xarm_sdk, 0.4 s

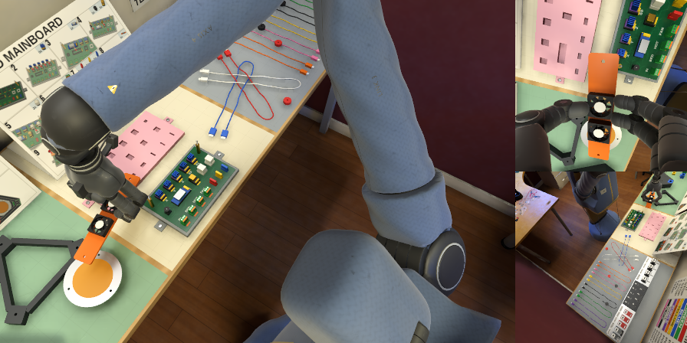R 601 103 856, 2 1 -100, -92 -40 -2, 34, tips 0 -29 159, 15 28 160, -15 26 160. Base. Camera 132 160 1618, 35 -38 -85, -71 -71 3
arm.set_servo_cartesian([601.4, 103.1, 856.4, -178.9, 0.3, -66.4])
arm.set_gripper_position(188)
arm.move_thumb(0.0, -29.3, 158.7)
arm.move_index(15.2, 27.5, 160.0)
arm.move_middle(-15.2, 26.3, 160.1)
base.move(0.0, 0.0, 0.0)

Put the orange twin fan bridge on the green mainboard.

arm.set_servo_cartesian([600.9, 104.5, 856.6, -178.9, 0.1, -66.4])
arm.set_gripper_position(107)
arm.move_thumb(0.0, -21.6, 155.3)
arm.move_index(15.2, 20.5, 157.6)
arm.move_middle(-15.2, 22.0, 157.8)
base.move(14.8, -71.0, -9.1)
